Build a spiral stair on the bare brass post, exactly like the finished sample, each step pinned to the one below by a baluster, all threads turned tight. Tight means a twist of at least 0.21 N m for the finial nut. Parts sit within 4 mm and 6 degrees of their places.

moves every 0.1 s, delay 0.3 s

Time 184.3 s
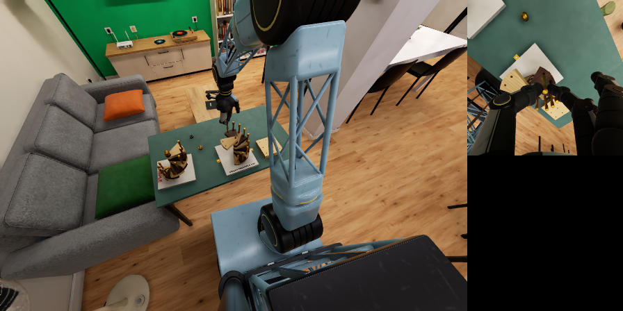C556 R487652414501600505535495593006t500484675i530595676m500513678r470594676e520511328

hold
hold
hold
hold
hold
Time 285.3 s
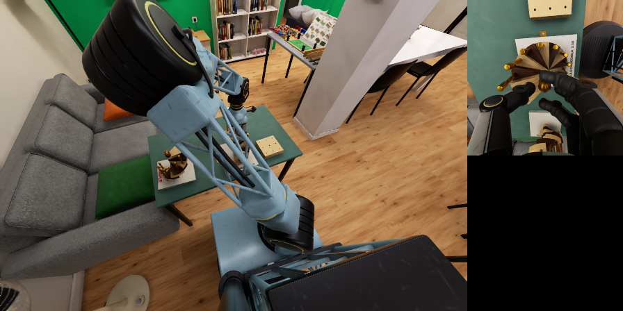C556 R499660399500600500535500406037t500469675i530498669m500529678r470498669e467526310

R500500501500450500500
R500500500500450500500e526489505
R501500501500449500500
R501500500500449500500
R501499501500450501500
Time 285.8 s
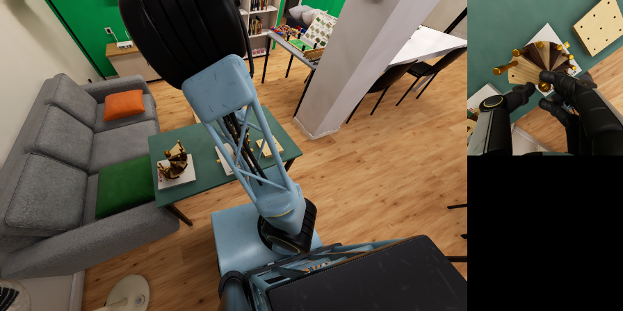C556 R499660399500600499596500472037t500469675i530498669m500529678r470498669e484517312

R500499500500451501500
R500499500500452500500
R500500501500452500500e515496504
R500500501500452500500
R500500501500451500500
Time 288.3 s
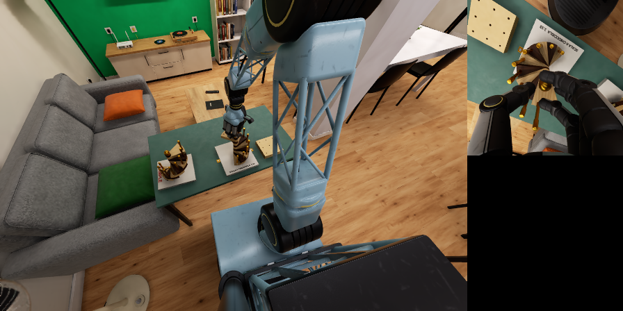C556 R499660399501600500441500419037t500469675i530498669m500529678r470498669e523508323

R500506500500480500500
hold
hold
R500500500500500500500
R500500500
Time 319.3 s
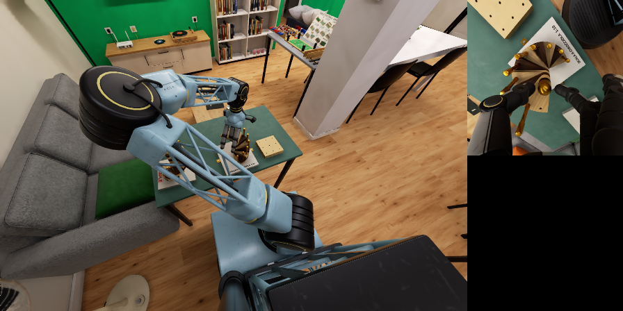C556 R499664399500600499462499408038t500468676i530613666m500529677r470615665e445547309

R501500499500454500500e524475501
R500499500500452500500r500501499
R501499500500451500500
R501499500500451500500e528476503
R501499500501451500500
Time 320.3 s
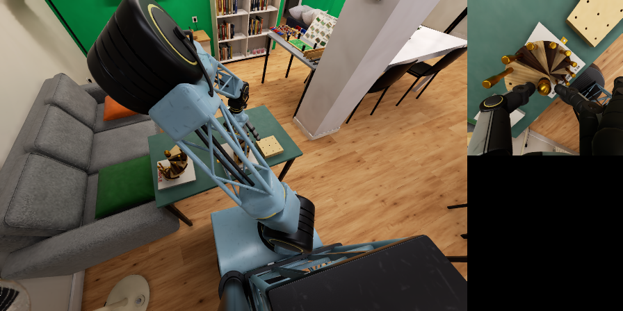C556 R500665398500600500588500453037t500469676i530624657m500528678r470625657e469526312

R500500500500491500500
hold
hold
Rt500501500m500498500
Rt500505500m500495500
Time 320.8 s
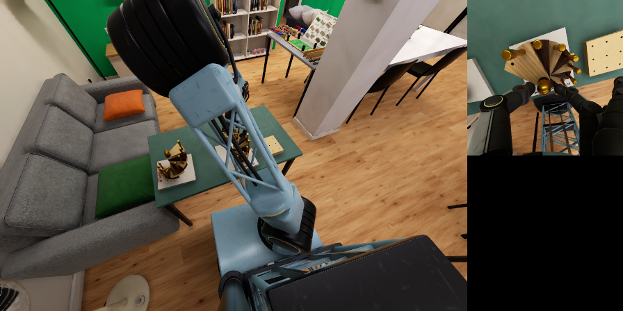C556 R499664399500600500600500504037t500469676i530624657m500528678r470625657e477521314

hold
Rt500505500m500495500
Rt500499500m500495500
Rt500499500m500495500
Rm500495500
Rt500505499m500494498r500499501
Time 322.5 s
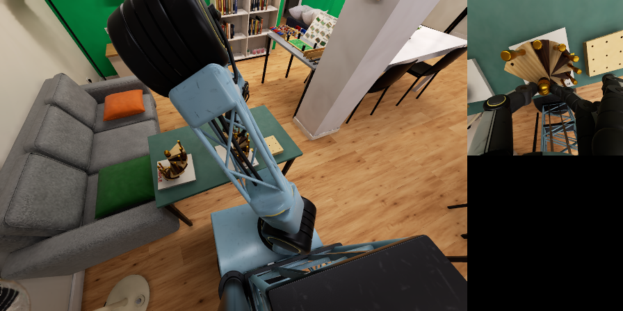C556 R500665399500600500600500504021t500475675i530610669m500519677r470610669e477521314

R500499500500528500500i500494503r500494503e482510497
R500500500500541501500i500494503r500494503
R500500499500549500500
R500499500500551500500e467523494
R500500500500547500500
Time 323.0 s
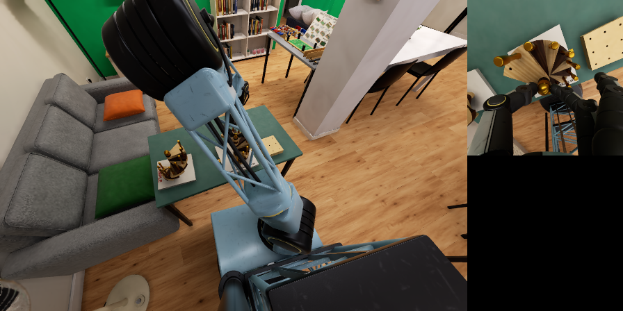C556 R499665399500600500598500483020t500475675i530599674m500518677r470599674e473523313

R500500501500536500500
R500500500500524500500
hold
R500499500500504500500
hold
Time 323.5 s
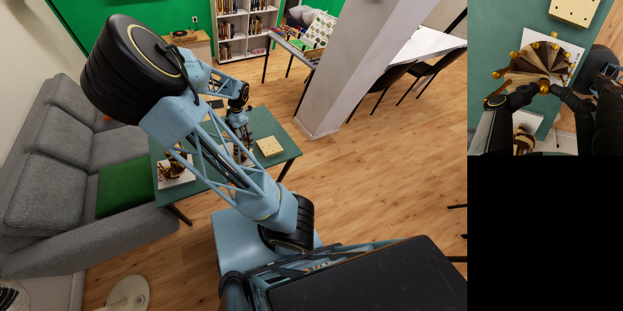C556 R499664398500600500556500417019t500475675i530595676m500518677r470595676e459533310

hold
R500500500500512500500
R500500500500523500500
R500499500500527500500
R500499501500525500500e485514499
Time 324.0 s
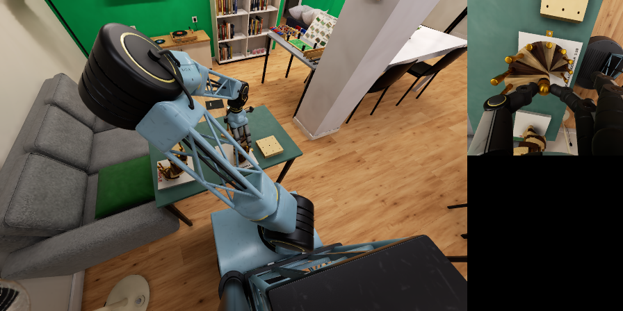C556 R499664398500600499547499412019t500475675i530595676m500518677r470595676e458534310

R500500501500516500500
hold
hold
R500499500501508500500
R500499501501516500500
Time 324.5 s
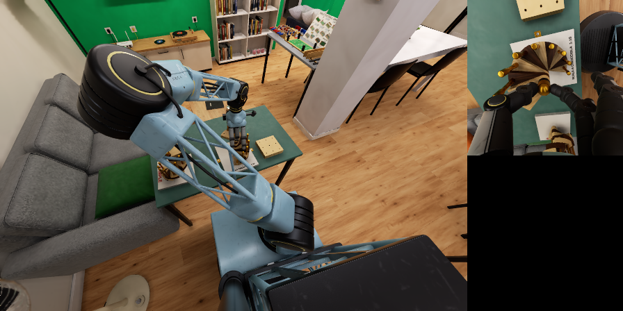C556 R499665398500600499512499401019t500476675i530595676m500518677r470595676e451540310

R500500501500525500500
R500500501500530500500e484519500
R499499501500528500500
R500500500500521500500
R498500501501511501500
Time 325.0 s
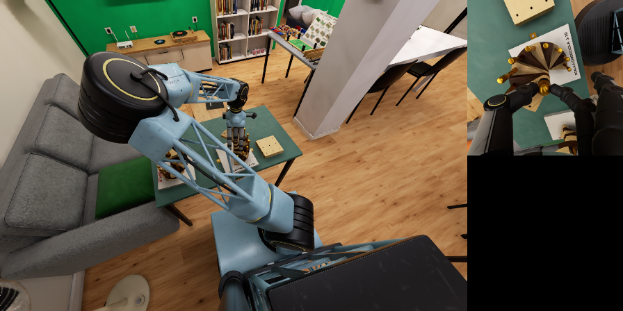C556 R499665398500600499491499400020t500475675i530595676m500518677r470595676e448543309

R497500502501504501500
hold
hold
R497500502500500500500t500512496m500481493
Rt500499500m500499500
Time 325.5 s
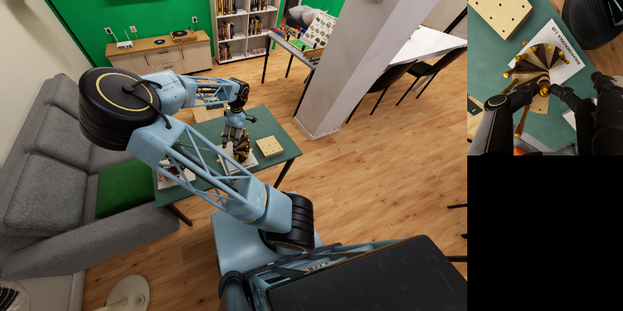C556 R500664398500600500462500408019t500476675i530595676m500519678r470595676e444548309

Rm500501500
Rt500499500
R498500501m500499499
Rt500499499m500499499
Rt500495499i500502499m500503499r500502499
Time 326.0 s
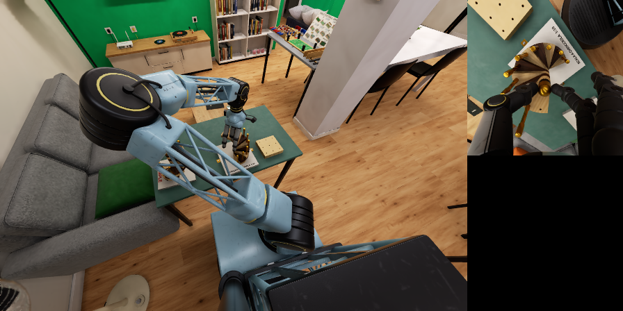C556 R499664399500600499461499408024t500475676i530595676m500522679r470595676e444548309

Rt500493500i500515492m500507500r500515492
Rt500493501i500522487m500508500r500520488
Rt500497501i500523485m500504500r500520487
R500500500500495500500t500500501r500516489
R500500500500487500500t500502500i500510492r500511491
R501500499500476500500i500506495r500507494e510488500
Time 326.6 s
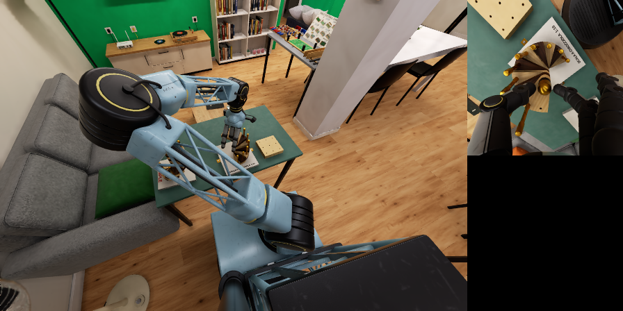C556 R499664399500600499461499408036t500469675i530607671m500528678r470606671e444548309

R501500499500465500500r500503497
R501500500500457500500r500505496
R501499500500454500500i500501499r500505496
R501499500500454500500r500505496e525476502
R501500499500455500500
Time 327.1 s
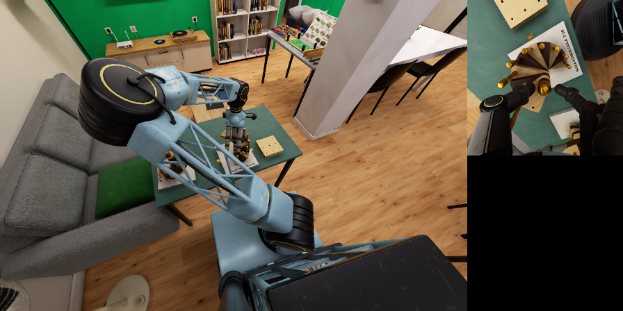C556 R499665398500600499493499400037t500469676i530624658m500529678r470619662e449543309

R500500500500460500500r500501499
R501499500500470500500
R500499500500481500500
R500500500500491500500
hold
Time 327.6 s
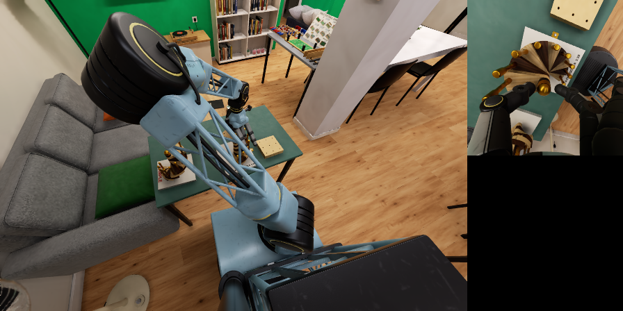C556 R499665398500600499567500426037t500469676i530624657m500529678r470625657e462531311

R500500500
hold
hold
Rt500501500
Rt500505500m500496500
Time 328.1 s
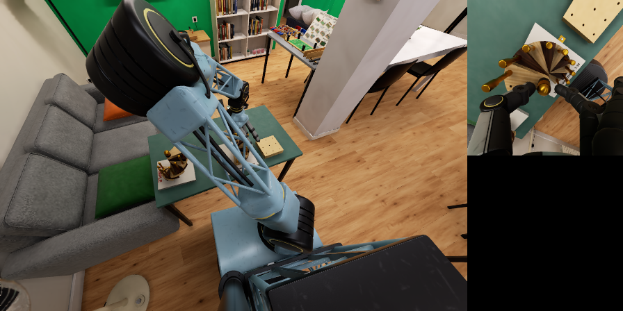C556 R499664398500600499580500439037t500469676i530624657m500529678r470625657e465528311

hold
Rt500505500m500496500
Rt500505500m500496500
Rt500501500m500496500
Rt500499500m500496500
Rt500499500m500496500
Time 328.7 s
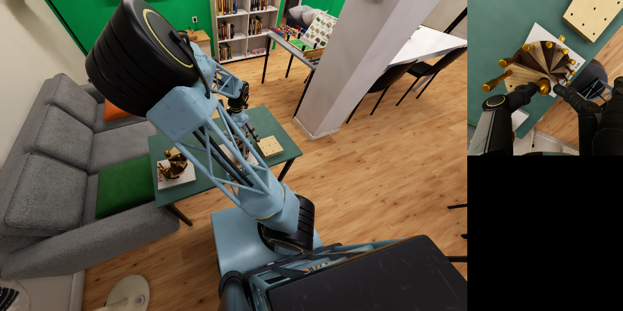C556 R499664398500600499579500439029t500473676i530624657m500526678r470625657e465528311

Rm500496500
Rm500496500
Rt500504499m500496499r500499501
Rt500514496i500495504m500482493r500496503
Rt500523491i500493506m500470485r500493506
Rt500526489i500493506m500464481r500493506
Ri500492506r500492506
Rt500525489i500492506m500463481r500492506
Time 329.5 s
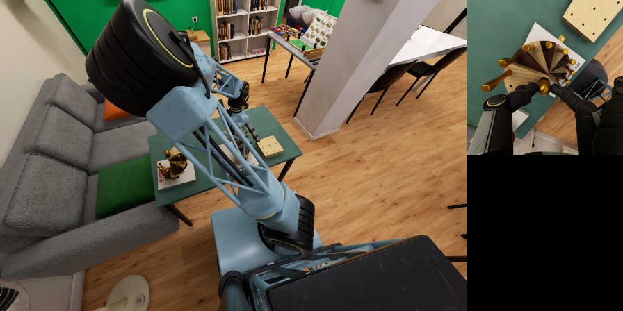C556 R499664398500600499579500439022t500474676i530624658m500519678r470624658e465528311

Ri500492506r500492506
Ri500492505r500492505
Ri500492505r500492505
R501499500500501500500i500492505m500464481r500492505
R501499500500509500500i500492505r500492505e492505498
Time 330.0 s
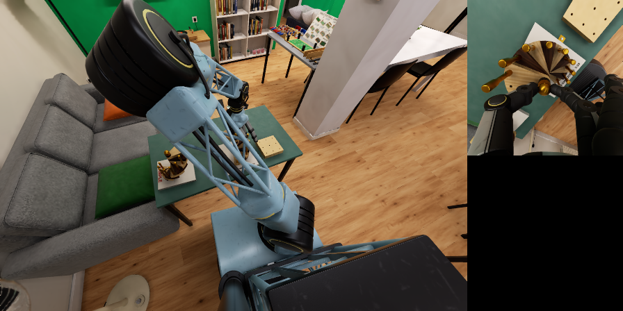C556 R499665398500600499579500439019t500476675i530612667m500518677r470613667e465528311

R500499500501521500500
R500499500501534500500
R500499500500544500500
R500500500500544501500e474523498
R499500499500536501500
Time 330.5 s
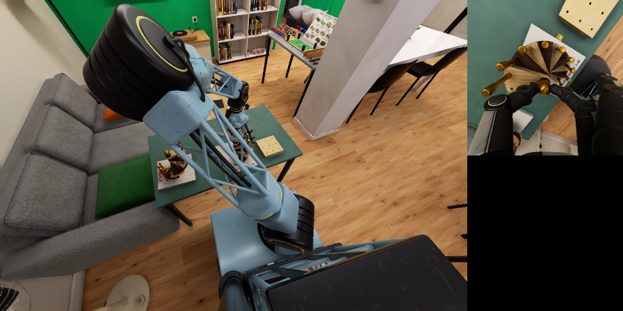C556 R499665398500600500570500429019t500476675i530601674m500518677r470601674e462530311

R497500499500522500500
R497500500500510500500
hold
hold
R498500500500508500500
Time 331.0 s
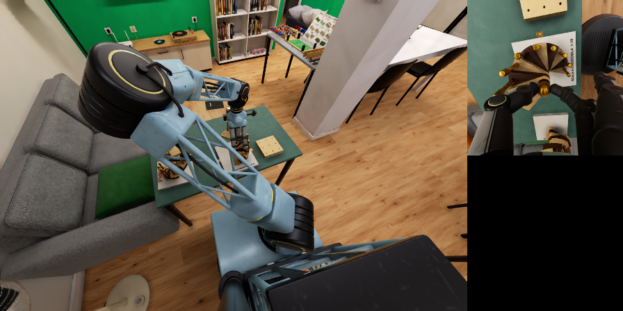C556 R499665398500600499515499401019t500476675i530599675m500519677r470600675e451540310

R498500500500517500500
R498500500500526500500
R499500500500531501500
R500500500500528501500
R500500500500521500500e489514499
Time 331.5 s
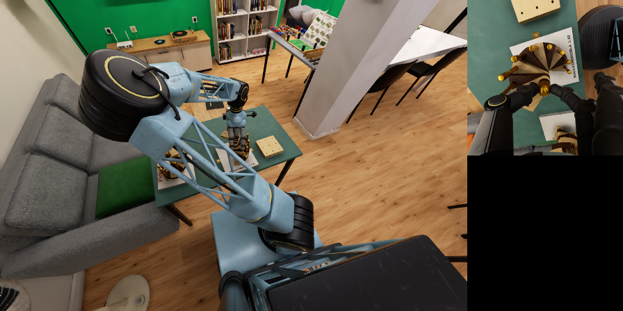C556 R499665399500600499502499400019t500476675i530599675m500519677r470600675e449542310

R502500499500512500500
hold
R504500499500501500500
hold
Rt500519493m500471487
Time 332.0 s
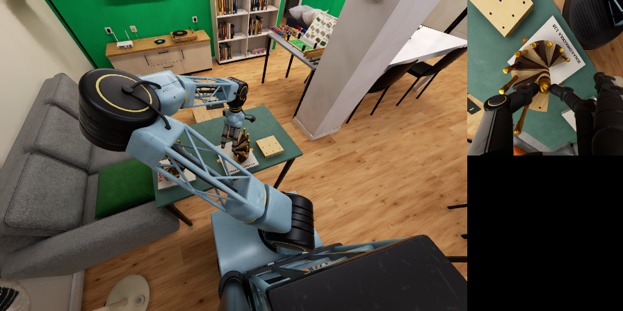C556 R498664399500600499462499407019t500476675i530599675m500518677r470600675e444548309

R504500499500501500500t500506498m500490497
R503500499500502500500t500499500m500500501
R502500499m500501500
R501500499500502499500t500499500
R500500500500502499500m500500499
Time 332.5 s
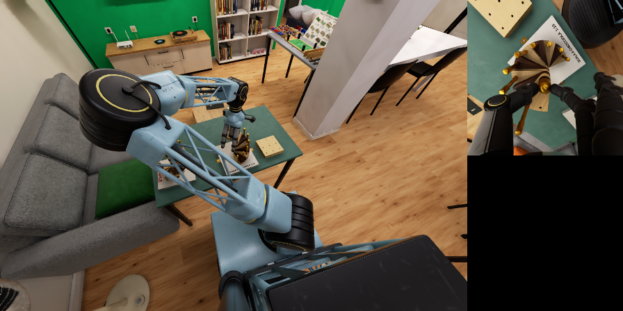C556 R498664399499600499461499408020t500476675i530599675m500519678r470600675e444548309

R499500500500502500500t500498500m500502499
R500500501500502500500t500493500i500508495m500508500r500508495
R500500500500502500500t500492500i500514491m500509500r500514491
R500500500500502500500t500494500i500519487m500507500r500515490
R500498500t500499500i500515489m500503500r500515489
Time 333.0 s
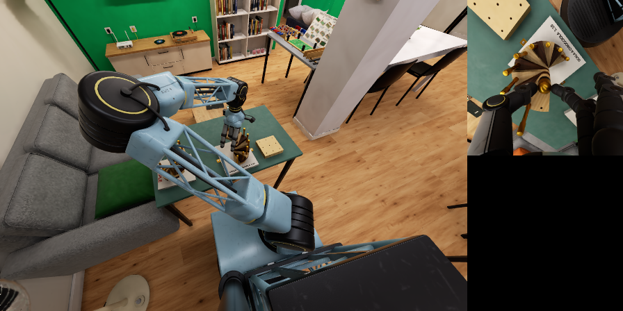C556 R498664399500600499458499409025t500473676i530599675m500522678r470600675e443549309

R501486500i500512490r500513490
R500473500t500502500i500508494
R501461498r500506495e504488485
R503455494i500503498e497496482
R508451484e483514480
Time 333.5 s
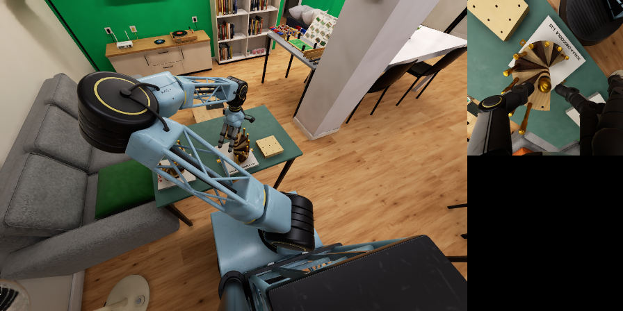C556 R498662399500600499455499410040t500467676i530619661m500530678r470618662e443549308

R512451474e478521478
R512461474e487511480
R511474479e493506487
R507487488e495506495
hold
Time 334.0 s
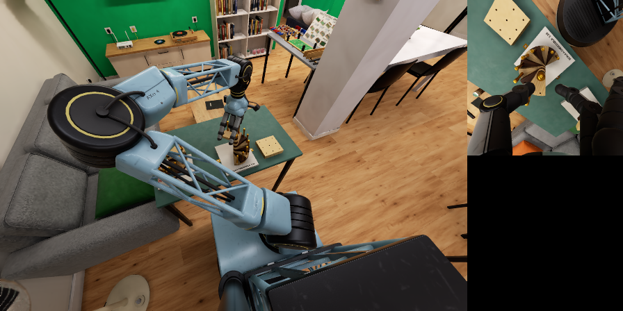C556 R501639393500600500455500410038t500468676i530625657m500530678r470624657e439550298

hold
hold
hold
hold
hold
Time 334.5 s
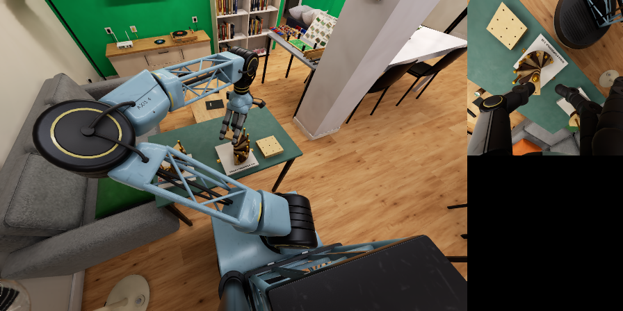C556 R504632387500600499455499410038t500468676i530625657m500530678r470624657e437552294

hold
hold
hold
hold
hold
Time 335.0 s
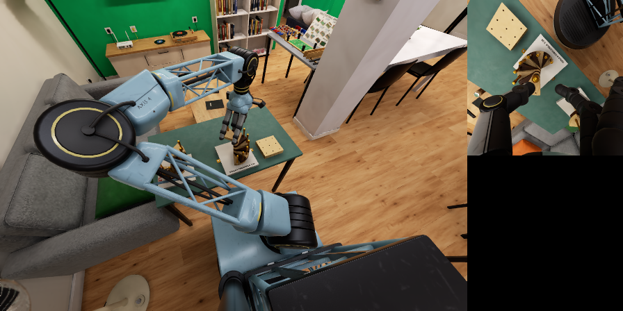C556 R504632387500600499455499410038t500468676i530625657m500530678r470624657e437552294

hold
hold
hold
hold
hold
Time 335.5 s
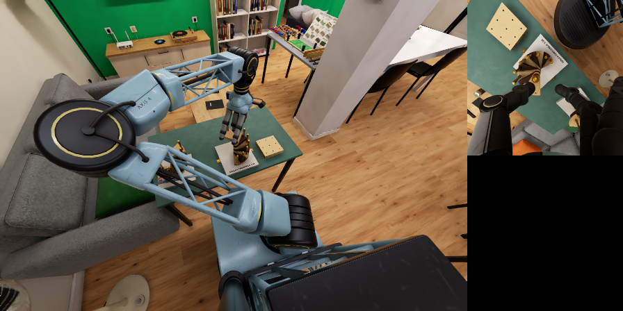C556 R504632387500600499455499410038t500468676i530625657m500530678r470624657e437552294

done
